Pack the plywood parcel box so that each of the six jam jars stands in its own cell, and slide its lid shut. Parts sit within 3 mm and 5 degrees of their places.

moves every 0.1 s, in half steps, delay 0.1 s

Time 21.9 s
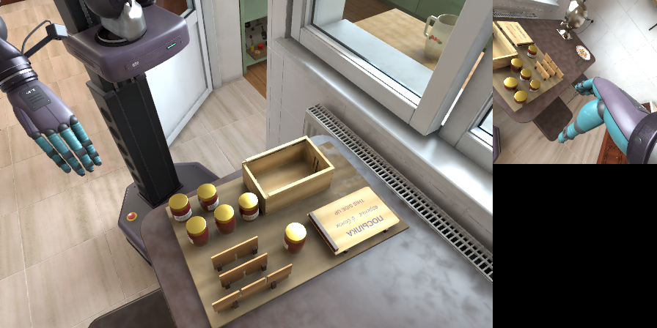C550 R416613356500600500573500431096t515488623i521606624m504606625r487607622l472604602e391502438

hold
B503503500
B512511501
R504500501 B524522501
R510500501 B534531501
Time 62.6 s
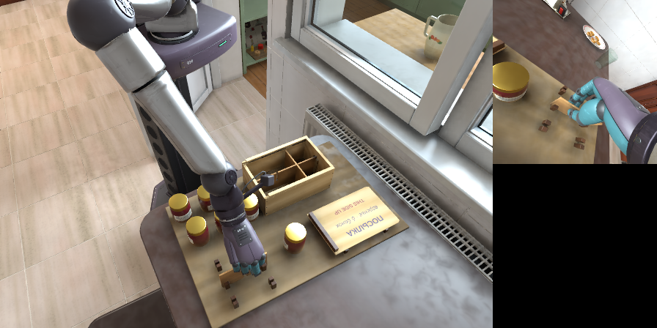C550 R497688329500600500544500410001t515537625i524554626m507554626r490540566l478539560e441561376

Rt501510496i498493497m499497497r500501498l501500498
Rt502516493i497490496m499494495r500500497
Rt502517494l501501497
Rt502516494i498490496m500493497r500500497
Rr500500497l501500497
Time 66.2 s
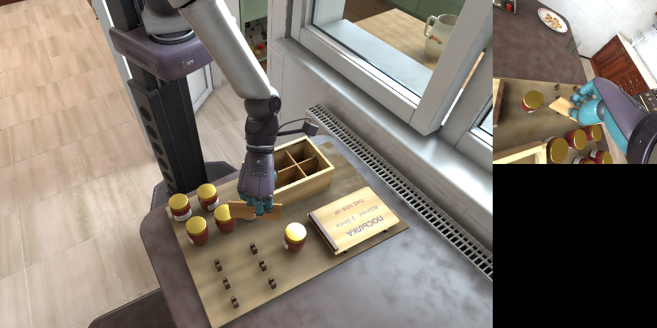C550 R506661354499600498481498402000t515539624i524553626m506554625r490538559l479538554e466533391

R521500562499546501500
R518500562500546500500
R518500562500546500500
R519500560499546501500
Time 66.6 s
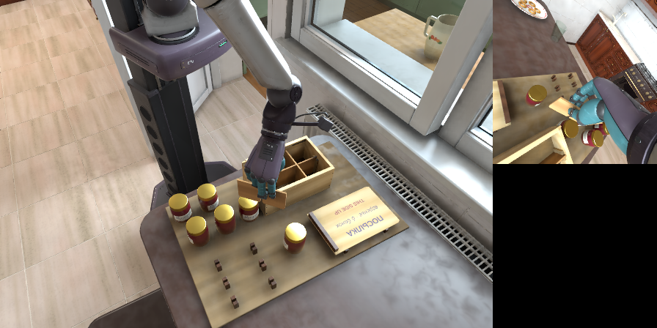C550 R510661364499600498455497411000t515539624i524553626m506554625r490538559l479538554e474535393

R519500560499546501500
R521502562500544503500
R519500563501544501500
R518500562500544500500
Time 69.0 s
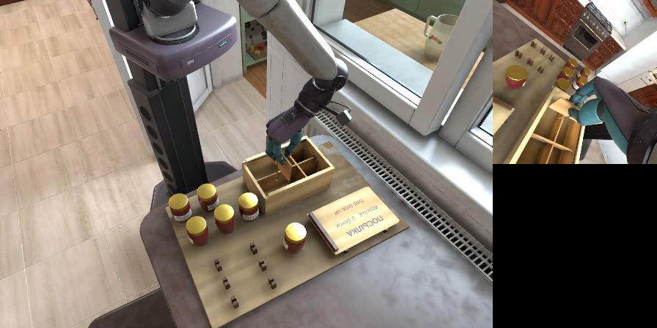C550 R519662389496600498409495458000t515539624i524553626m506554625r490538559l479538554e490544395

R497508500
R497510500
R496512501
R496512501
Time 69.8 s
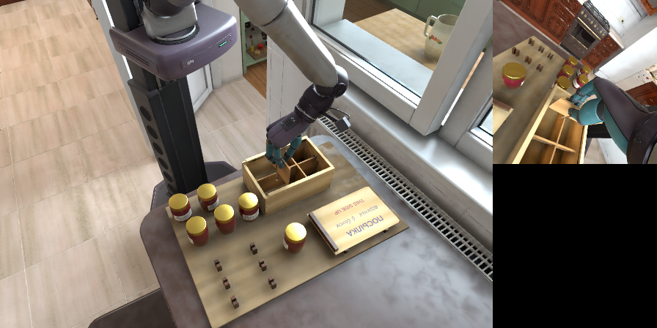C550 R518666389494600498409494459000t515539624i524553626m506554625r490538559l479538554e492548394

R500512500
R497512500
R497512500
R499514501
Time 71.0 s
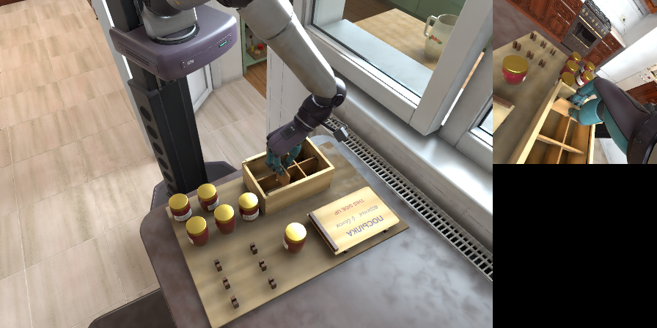C550 R518674389494600498409494459000t515539624i524553626m506554625r490538559l479538554e495553393

R499514501
R499514501
R499514501
R497512500
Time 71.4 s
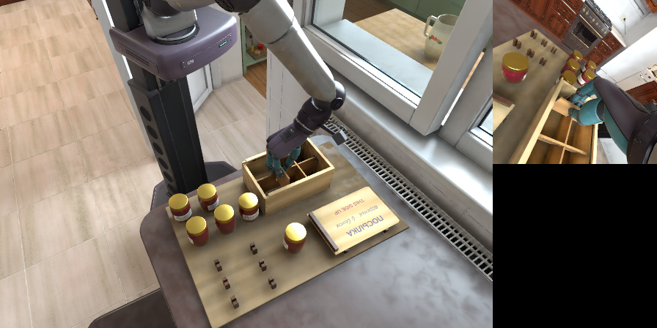C550 R518676389494600498409494459000t515539624i524553626m506554625r490538559l479538554e496555393

R497512500
R497512500
R499512501
R499512501
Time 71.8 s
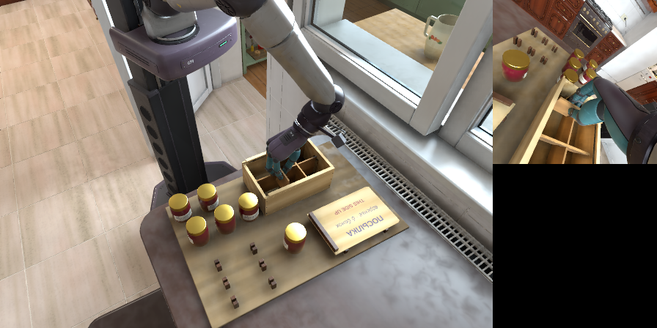C550 R518679389494600498409494459000t515539624i524553626m506554625r490538559l479538554e496557393

R499512499
R499514499
R497514500
R499514501
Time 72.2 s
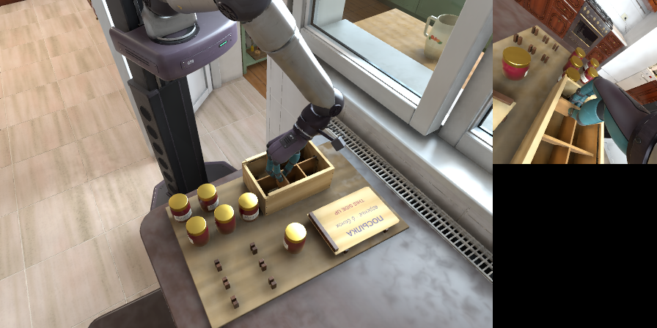C550 R518681389494600498409494459000t515539624i524553626m506554625r490538559l479538554e497559392

R499512501
R499512501
R497512500
R497512500
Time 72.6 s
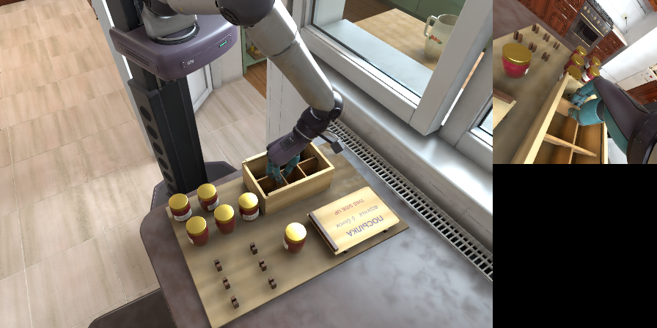C550 R518684389494600498409494459000t515539624i524553626m506554625r490538559l479538554e498561392

R497514500
R499514501
R499512501
hold
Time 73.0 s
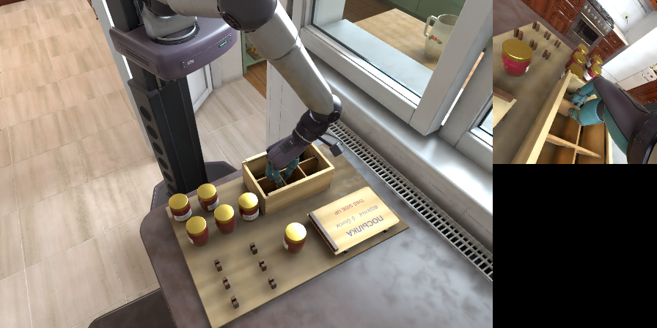C550 R518686389494600498409494459000t515539624i524553626m506554625r490538559l479538554e499563392

R497502500
hold
hold
Rt501508497i499496498m500497498
Rt500499500i500499500m500499500
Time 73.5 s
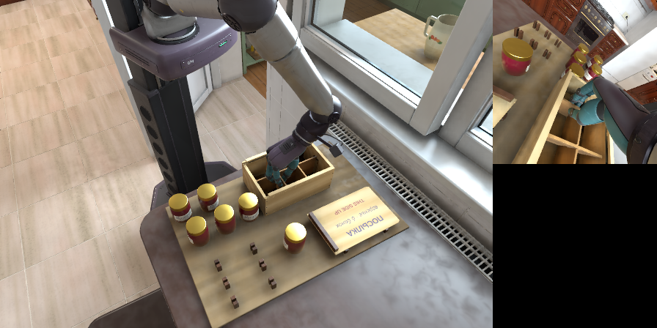C550 R518686389494600498409494459000t515539624i524553626m507554625r490538559l479538554e499563392

Rt500498500i500502500m500502500
Rt500496500i500504500m500504500
Rt500493500i500512500m500508500r500500502l500500501
Rt500493500i500509499r500501504l500500502
Rt500497501i500505500r500500503l500501504
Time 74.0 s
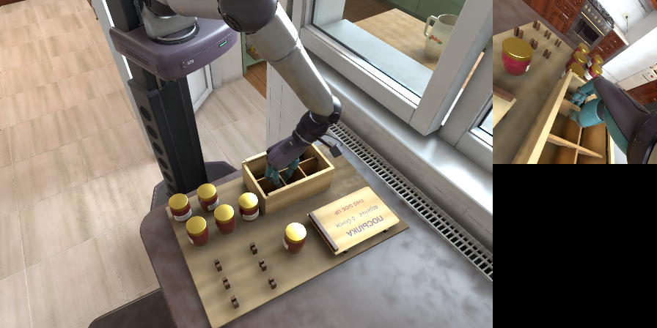C550 R518687389494600498409494459011t515533624i524560626m507560625r490538560l479538554e499563392

Rr500502505
R497490500l500501503
R497470500
R500448500
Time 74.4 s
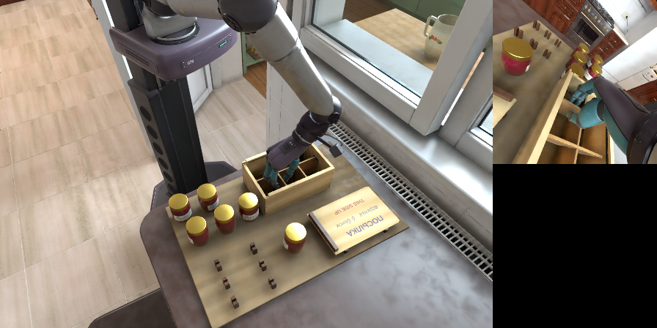C550 R518686389494600498409494459016t515532625i524563626m507562625r490540565l479539558e498562392

R500428500l500500501
R499426501e472448500
R497434500e472452500
R497454500
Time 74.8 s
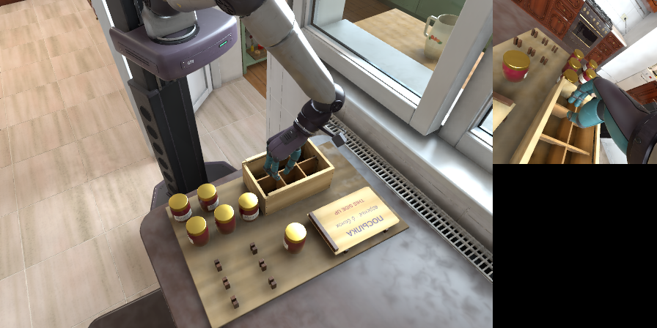C550 R518674389495600498409494459016t515532625i524563626m507562625r490540566l478539559e494553393

R497474500
hold
hold
hold
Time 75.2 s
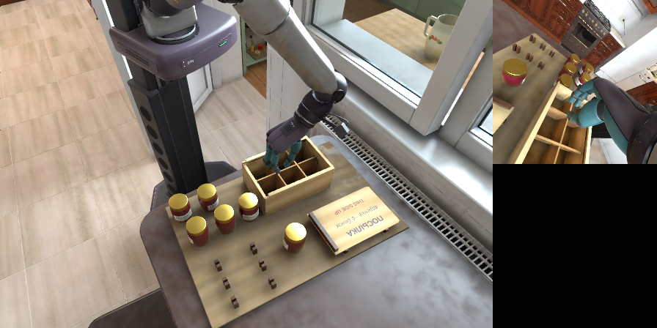C550 R518670389494600498409494459016t515532625i524563626m507562625r490540566l478539560e493551393

hold
Rt500495501i499506502m499497498
Rt500482502i498520503m498486486
Rt500467501i495533501m499482468
Rt501463497i493535496m500486458
Rt500472496i494524495m501495469
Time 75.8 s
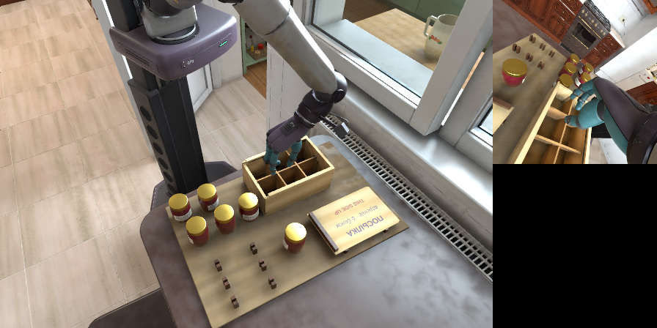C550 R518670389494600498409494459043t514509627i521588628m505545602r490540566l478539560e493551393

Rt500486496i495512496m501499484
Rm501499494
Rm500500495
hold
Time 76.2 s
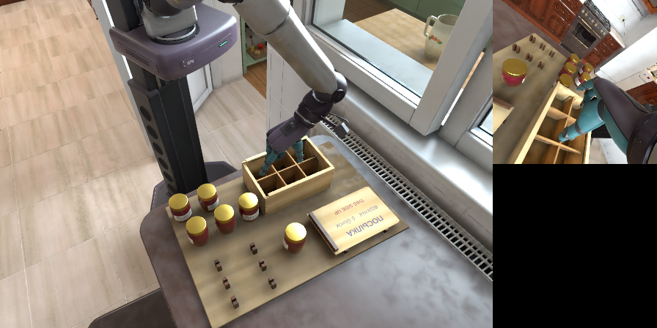C550 R518670389494600498409494459070t515489623i515606624m506543578r490540566l478539560e493551393

hold
hold
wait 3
R479500496503504500500t500517502i500483502
R456502491506508500500t500518502i500482502
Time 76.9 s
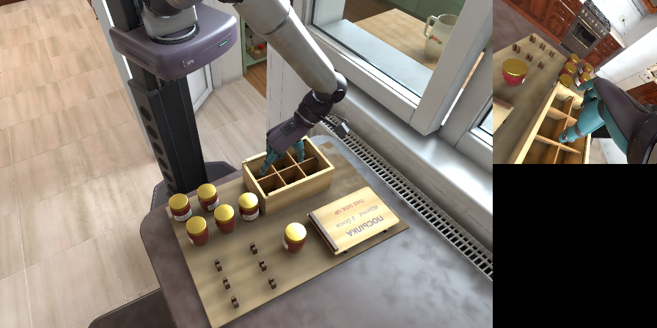C550 R518670389494600498409494459071t515489623i515605624m506543575r490540566l478539560e493551393

R422504483511512500500t500516501i500484501
R399506478516516501500t500504500i500499500
R381506474518518501500t500506500i500494500m500500499l501500499
R374508472520518503500i500495500m501500500l501500500
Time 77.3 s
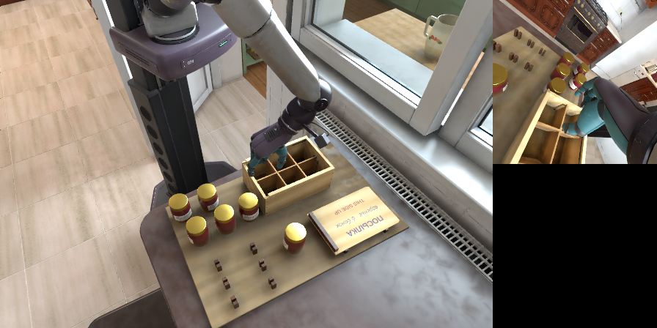C550 R505671386494600506406496466046t515505624i515589626m506543575r490540566l478539560e485549389

R371508472520518503500t500507500m500500499
R372508474520518503500t500502500m500500501
R377508475518518501500t501505500i501494500m500500499
R384508476517518503500t500499500i500501500m500500501
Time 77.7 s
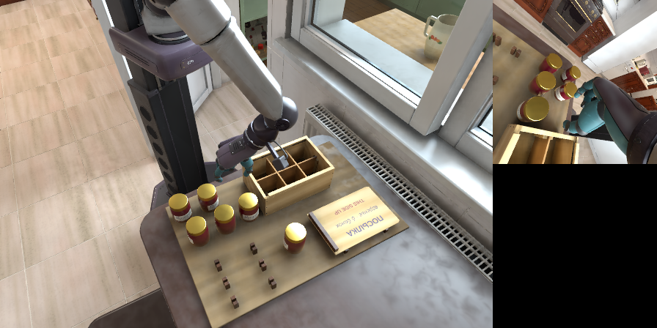C550 R481673382495598519403499478036t515512625i515582625m506543574r490540566l479539559e465546383

R404506482514514503500i500501500
R429504487510510501500
R459502494506506500500
hold
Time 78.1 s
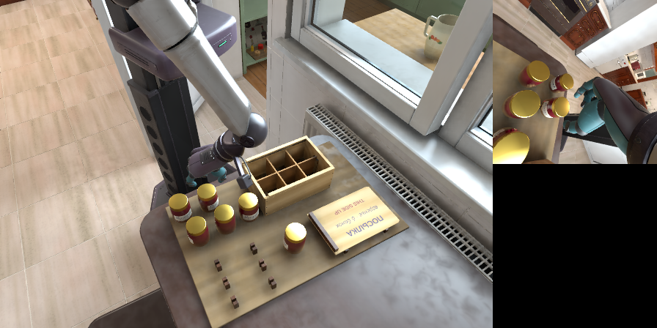C550 R467674379496596527401500484037t515511624i515583625m506543575r490540566l479539559e455546382

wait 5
R500498503
hold
hold
R500512503t500499500i500501500
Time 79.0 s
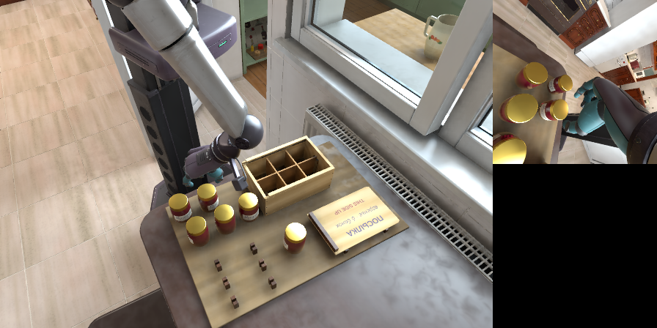C550 R466674380496596527401500485037t515511624i515583625m506543575r490540566l479539559e454546382

R500526503
R500538503
R500542503
R500540503
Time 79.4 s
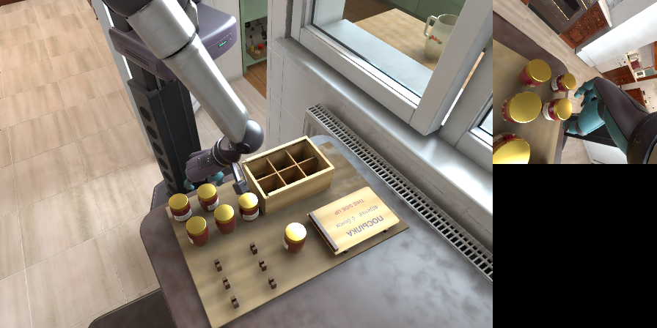C550 R467679380496596527401500485039t515510625i515584625m506543575r490540566l479539559e456551380

R501532501
R499520501
R499510501
hold
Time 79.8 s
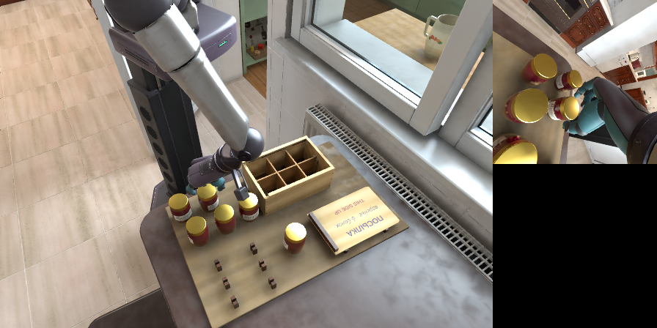C550 R467684380496596527401500485039t515510625i515584625m506543575r490540566l479539559e457555378

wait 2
Rt500505500i500495500
hold
Ri500495500
Rt500504500i500495500
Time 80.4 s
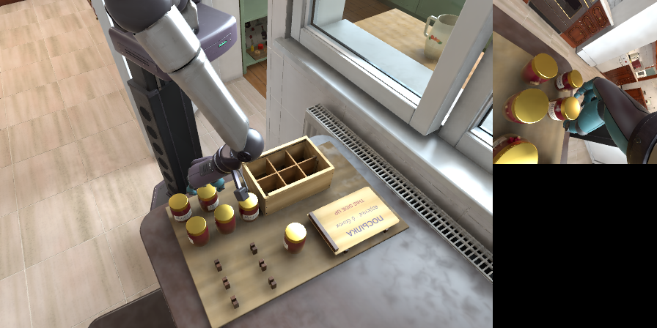C550 R467684380496596527401500485033t515514625i515580625m506543575r490540566l479539559e457555378

Ri500495500
Rt500503500i500500499
Ri500496500m500500499
Rt501508499i501491499m500500497r500500498l500500498
Rt501514498i501485498r500500497
Rm500500497l501500497
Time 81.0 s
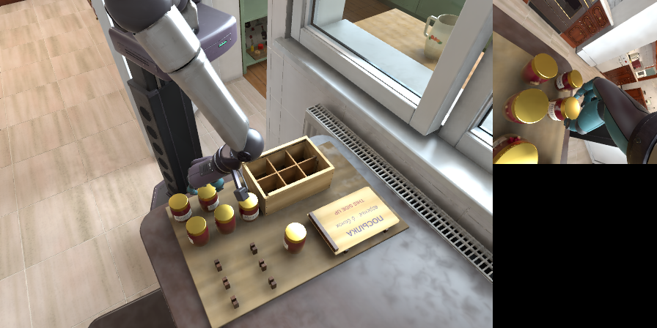C550 R467684380496596527401500485029t515516624i515577625m506544572r490540564l479539558e457555378

R499488501t501515497i502484497m500500497r500500497l501500497
R499466501m500500497r500500497
R499436501m500500497l500500498
R499406501t501515498m500500497r499500497l500500498
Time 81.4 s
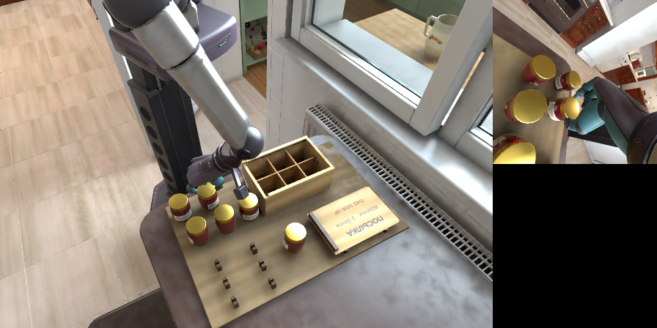C550 R467679380496596527401500485028t515517624i515576625m506544569r491540561l479539555e456551380

R504386504500502500500
R516378510m500500497r500501497l500501498
R540398522501508501500
R574438538501514501500m500500497r500501498l500501498
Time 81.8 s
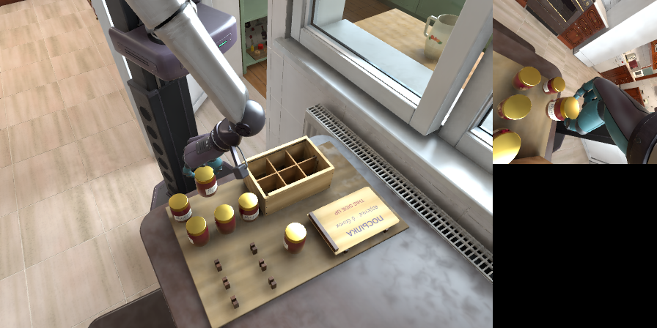C550 R469660381496596527401500487028t515516624i516576625m506544566r490540558l479540553e453536387

R600474552501520501500
R614494558500522500500
R617500560500522500500m500501499r500502499l500501499
R617502560501522499500
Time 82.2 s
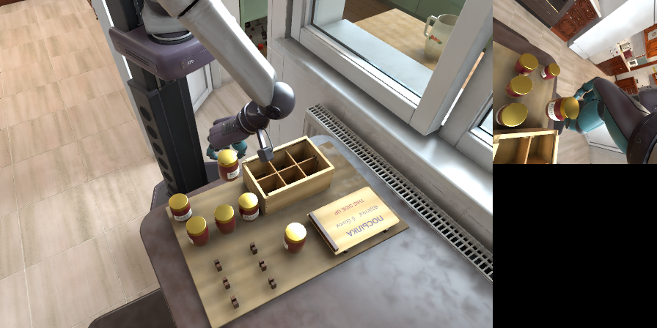C550 R488657390499596527400499499028t515516624i516576625m506544564r490541557l478541551e463538387

R618502562501524499500
R617502560501524499500
R617500560500524500500
R617500560500522500500
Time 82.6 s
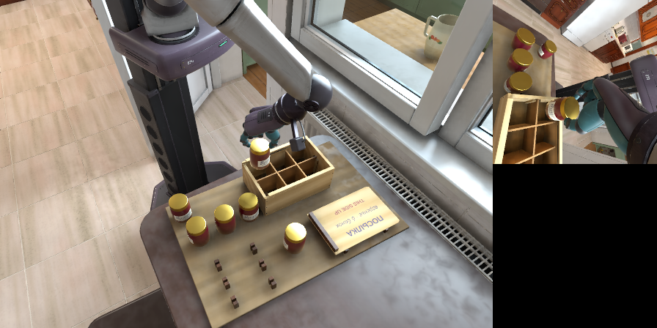C550 R509658400503596527401499513029t515516624i516576625m506545563r490543556l478541551e475544387

R614500560500522497500
R611500558500522497500
R596500551500520497500e552540509
R576500540501516499500e537544499
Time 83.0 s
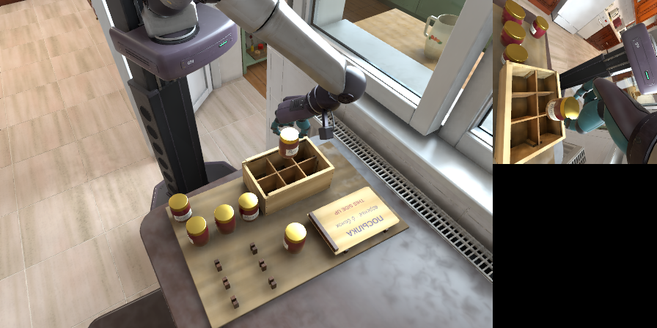C550 R529658409507596526403500526029t515516624i516576625m506545563r490543556l478541551e487550390

R547498526e518538493
R521498512
hold
hold
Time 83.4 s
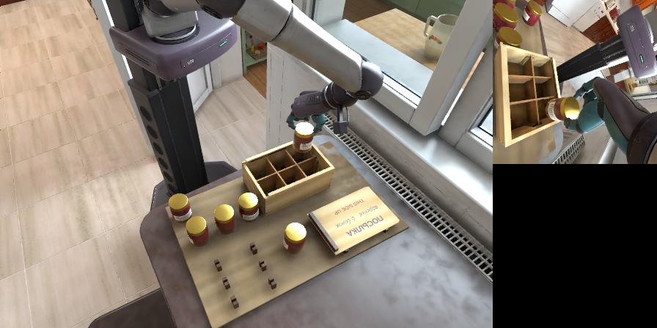C550 R535658412508596527404500529029t515516624i516576625m506545563r490543556l478541551e489555389

hold
hold
hold
hold
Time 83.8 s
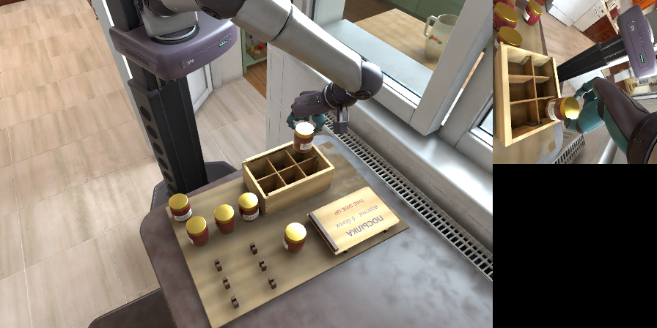C550 R535658412508596527404500529029t515516624i516576625m506545563r490543556l478541551e489555389

hold
R496518499
R496540499
R496564499
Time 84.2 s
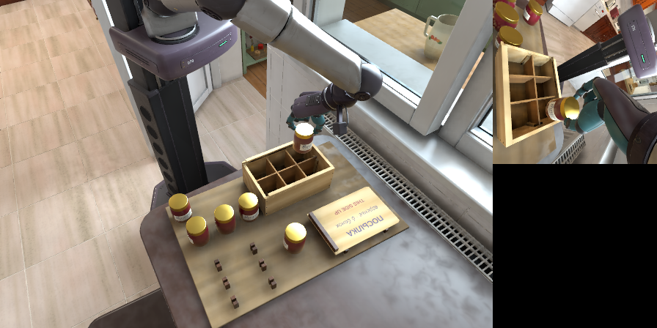C550 R535661412508596527404500529029t515516624i516576625m506545563r490543556l478541551e489557388

R499574499
R499576499
R499570501
R497558500
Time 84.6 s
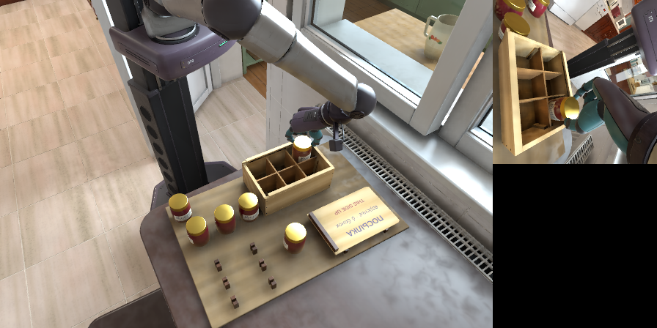C550 R535674412508596527404500529029t515516624i516576625m506545563r490543556l478541551e493566387

R497544500
R497530500
R497520503
R499510501
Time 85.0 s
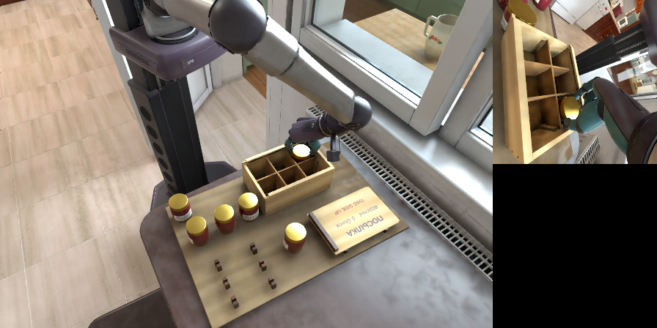C550 R535681412508596527404500529029t515516624i516576625m506545563r490543556l478541551e494570387

hold
R497500500
hold
hold
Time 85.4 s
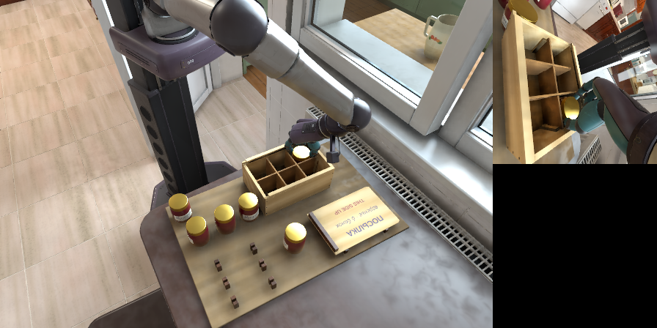C550 R535682412508596527404500529029t515516624i516576625m506545563r490543556l478541551e494572387

Rt501508499i500492499
Rt500499500i500499500
Rt500498500i500502500
hold
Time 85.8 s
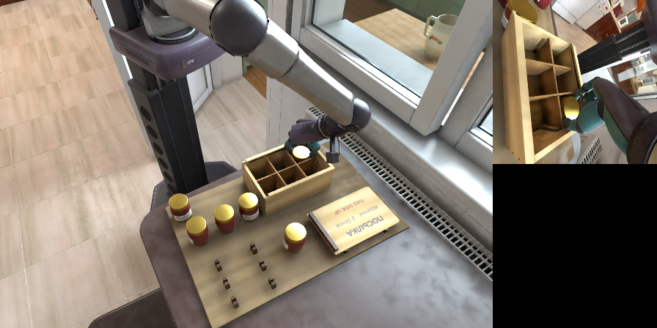C550 R535682412508596527404500529031t515514625i515577625m506545563r490543556l478541551e494572387

R500486497
R503466491
R491448483
R464436474m500499503r500499502l500499501
